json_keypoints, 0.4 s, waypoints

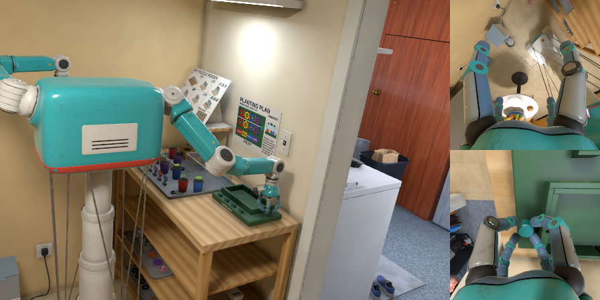R -211 -694 58, -5 1 -100, 72 -69 -4, 29, tips 0 -23 123, 21 0 122, 0 20 122, -21 0 123. L 414 52 365, 0 0 -100, 0 -100 0, 126, tips 0 73 123, 73 0 123, 0 -73 123, -73 0 123. Base. Camera -1435 420 872, 78 -54 -32, -53 -84 12
{"right": {"points": [-205.8, -694.4, 177.9, -229.1, -676.8, 59.0, -193.6, -710.7, 57.1], "thumb": [0.0, -22.6, 122.9], "index": [20.6, 0.0, 122.2], "middle": [0.0, 19.8, 121.9], "ring": [-21.5, 0.0, 122.9]}, "left": {"points": [414.7, 51.9, 485.3, 414.3, -21.3, 365.5, 414.3, 124.8, 365.2], "thumb": [0.0, 72.7, 123.1], "index": [72.8, 0.0, 123.1], "middle": [0.0, -72.8, 123.1], "ring": [-72.8, 0.0, 123.1]}, "base": [0.0, 0.0, 0.000]}

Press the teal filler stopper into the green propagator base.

{"right": {"points": [-176.5, -677.9, 217.2, -204.0, -656.4, 98.6, -160.8, -697.8, 96.2], "thumb": [0.0, -25.3, 122.9], "index": [26.8, 0.0, 123.1], "middle": [0.0, 27.0, 122.8], "ring": [-25.6, 0.0, 122.9]}, "left": {"points": [415.1, 51.2, 485.4, 414.6, -22.0, 365.5, 414.5, 124.1, 365.4]}}
